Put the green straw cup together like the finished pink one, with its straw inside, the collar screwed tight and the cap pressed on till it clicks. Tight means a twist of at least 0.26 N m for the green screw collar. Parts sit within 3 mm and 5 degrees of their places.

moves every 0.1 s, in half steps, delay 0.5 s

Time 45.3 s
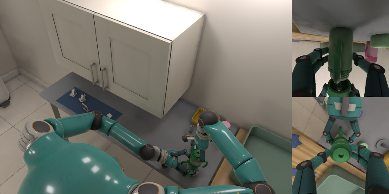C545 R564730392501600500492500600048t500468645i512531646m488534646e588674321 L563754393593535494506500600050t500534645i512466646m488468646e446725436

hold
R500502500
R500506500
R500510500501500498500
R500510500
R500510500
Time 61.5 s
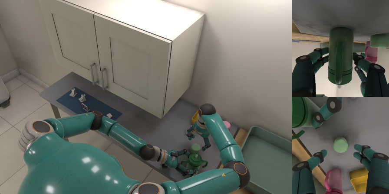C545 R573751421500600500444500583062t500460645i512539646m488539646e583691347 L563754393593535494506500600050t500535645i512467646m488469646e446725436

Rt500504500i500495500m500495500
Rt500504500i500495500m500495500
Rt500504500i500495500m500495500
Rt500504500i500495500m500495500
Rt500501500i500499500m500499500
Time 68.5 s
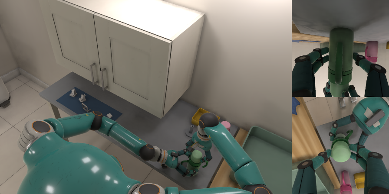C545 R565731392500600501434499575043t500470645i512530647m488530647e588677321 L563755393593535494506500600056t500538646i512464646m488466646e446725436

R500432500 L422470505
R500444500 L434476505
R500458500 L451482503
R500472500 L468488502
R500486500 L486494501
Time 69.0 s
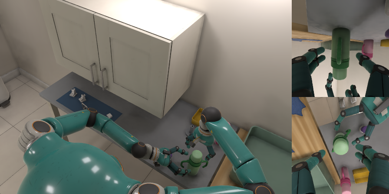C545 R565718392500600501434499575078t500452645i512547647m488547647e587672322 L549749394593535494506500600079t500549646i512453646m488453646e435724442

hold
hold
hold
hold
hold
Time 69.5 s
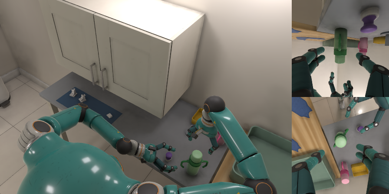C545 R565708392500600501434499575079t500451645i512547647m488548647e587669323 L537745394593535494506500600080t500549646i512453646m488452646e426723447

hold
hold
hold
hold
hold
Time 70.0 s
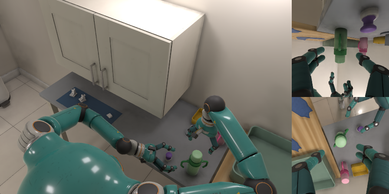C545 R565708392500600501434499575079t500451645i512547647m488548647e587669323 L537745394593535494507500600080t500549646i512453646m488452646e426723447

hold
hold
hold
hold
hold
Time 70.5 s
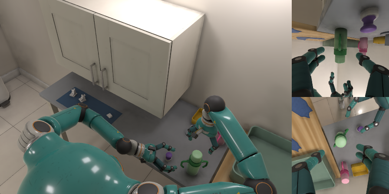C545 R565708392500600501434499575079t500451645i512547647m488548647e587669323 L537745394593535494507500600080t500549646i512453646m488452646e426723447

done
